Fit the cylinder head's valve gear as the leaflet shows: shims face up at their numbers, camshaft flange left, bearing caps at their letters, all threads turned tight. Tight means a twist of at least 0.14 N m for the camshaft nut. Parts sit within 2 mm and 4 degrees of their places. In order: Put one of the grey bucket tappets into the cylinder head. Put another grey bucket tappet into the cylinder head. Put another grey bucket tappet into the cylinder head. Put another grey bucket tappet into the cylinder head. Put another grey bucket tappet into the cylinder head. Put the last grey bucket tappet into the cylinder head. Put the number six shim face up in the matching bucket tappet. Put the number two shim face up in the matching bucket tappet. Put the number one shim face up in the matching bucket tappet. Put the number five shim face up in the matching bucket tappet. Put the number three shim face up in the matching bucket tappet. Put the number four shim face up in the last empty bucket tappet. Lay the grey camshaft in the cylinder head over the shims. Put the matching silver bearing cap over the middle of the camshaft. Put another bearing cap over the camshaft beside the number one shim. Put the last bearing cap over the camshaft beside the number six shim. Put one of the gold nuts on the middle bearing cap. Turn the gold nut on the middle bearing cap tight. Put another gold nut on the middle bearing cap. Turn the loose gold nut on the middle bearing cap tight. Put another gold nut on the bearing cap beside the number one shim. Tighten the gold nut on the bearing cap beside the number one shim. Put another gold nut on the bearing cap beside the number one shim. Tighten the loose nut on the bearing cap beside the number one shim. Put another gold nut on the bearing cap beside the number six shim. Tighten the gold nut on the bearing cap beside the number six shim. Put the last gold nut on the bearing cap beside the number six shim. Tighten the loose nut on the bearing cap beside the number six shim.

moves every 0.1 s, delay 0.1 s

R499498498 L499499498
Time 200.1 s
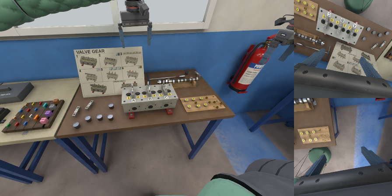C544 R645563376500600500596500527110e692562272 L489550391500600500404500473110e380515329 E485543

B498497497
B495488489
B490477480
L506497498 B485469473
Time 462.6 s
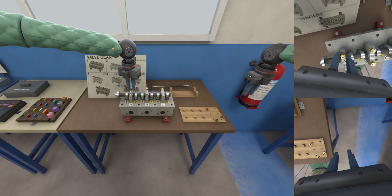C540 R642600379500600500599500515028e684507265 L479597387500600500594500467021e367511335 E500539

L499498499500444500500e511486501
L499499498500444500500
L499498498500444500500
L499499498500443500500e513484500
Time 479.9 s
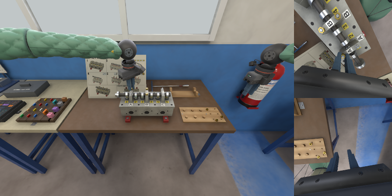C540 R642600379500600500599500515028e684507265 L479598387500600500419500442012e363525338 E500539

L499499498500534500500
L499499498500514500500
hold
hold
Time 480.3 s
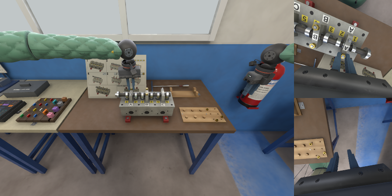C540 R642600379500600500599500515028e684507265 L479598387500600500401500487014e363528338 E500539

R500493498
R499490498
R499495499
R499503499
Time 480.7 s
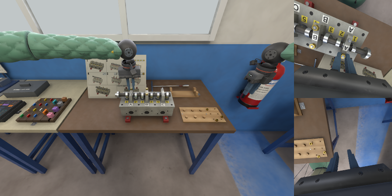C540 R642599378500600500599500515028e684507264 L479598387500600500401500487014e363528338 E500539

R500504499
hold
R499499499
L499499499500500500510
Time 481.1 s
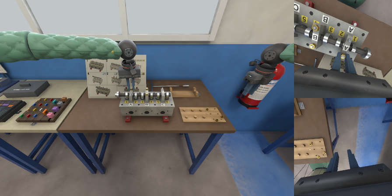C540 R642600379500600500599500515028e684507265 L479598387500600500401500487014e363528338 E500539

R499498498 L499499499500500500507
hold
hold
L499499499500496500500
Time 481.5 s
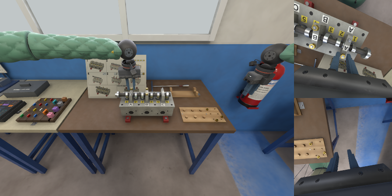C540 R642600379500600500599500515028e684507265 L479598387500600500401500487021e363528338 E500539

L499499499500477499500e504497502
L499499499500456499500
L499498499500444500500e506492502
L500496498500445500500
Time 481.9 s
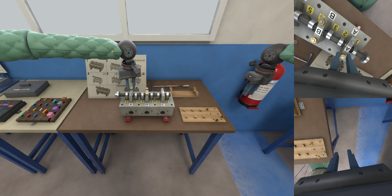C540 R642600379500600500599500515028e684507265 L479598387500600500410500457021e363526338 E500539

L501488498500465500500
L505481497500487500500
L518481495e519491510
L534488491500499500500e530490517
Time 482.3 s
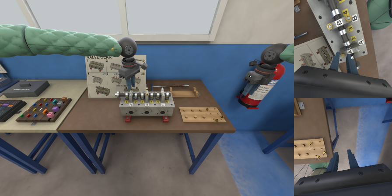C540 R642600379500600500599500515028e684507265 L480594387500600500443500418021e364522337 E500539

L547496488e540493523
L553499486500498500500e545495525
L554500486500498500500e548497525
L555499485500498499500e551498524
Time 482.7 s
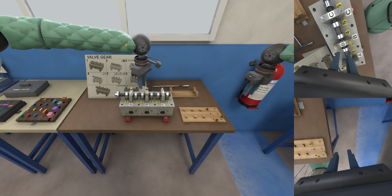C540 R642600379500600500599500515028e684507265 L498592383500600500445500416021e378517345 E500539

L554501485500498499500e551501522
L554502485501498499500e553501520
L554505485501498500500e555503519
L554508485500498500500e555504517
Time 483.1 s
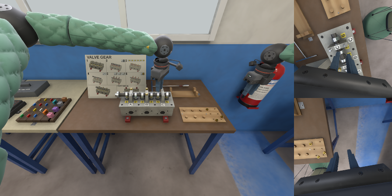C540 R641600379500600500599500515028e684507265 L521593377500600500448500415021e398515353 E500539

L553513486500498499500e557509516
L552516487500498499500e555511514
L551517487
L552519486500498500500
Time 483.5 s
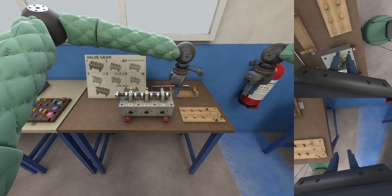C540 R641600379500600500599500515028e683507265 L543598372500600500450500413021e420516359 E500539

L551519485
L552519486501498499500
L550518487501498499500e554517503
L551519486500498499500e557517500
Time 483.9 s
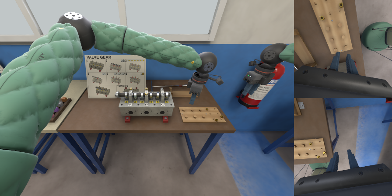C540 R641600378500600500599500515028e683507265 L565607367499600500452499412021e442522362 E500539

L550519486500498499500
L550519487501498499500
L550518487501498499500
L546517488
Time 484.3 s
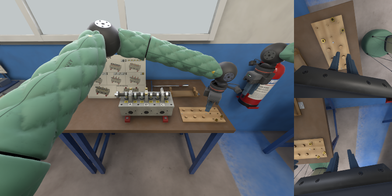C540 R641600379500600500599500515028e683507265 L586615361500600500455500411021e464527362 E500539

L532517491500499500500
L517516495
L504509498
L499503499
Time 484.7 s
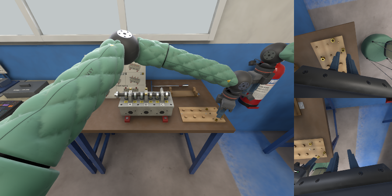C540 R640600379500600500599500515028e682506265 L600623358499600500457499410021e478533360 E500539

hold
L499499499
hold
hold
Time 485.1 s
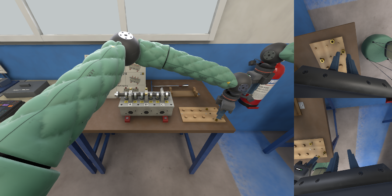C540 R640600379500600500599500515028e683506265 L601624358500600500457500410021e479534360 E500539

hold
hold
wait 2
R498498499
hold
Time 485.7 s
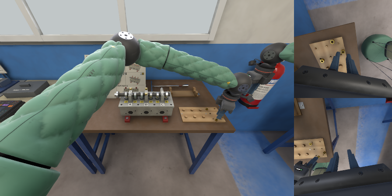C540 R640600379500600500599500515028e683506265 L601624358500600500457500410021e479534360 E500539

hold
hold
R499494499
R500491499 L499498499500496500500
R499495498 L499498499500477500500
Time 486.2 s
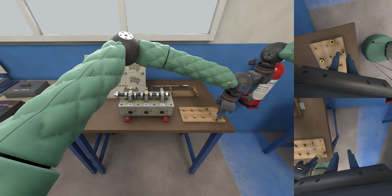C540 R640599379500600500599500515028e682506265 L601624358500600500457500410021e479534360 E500539

R499502498 L499498499501455500500
R499504499 L499498499501443500500e510490495
L500498499500447499500
L499498499
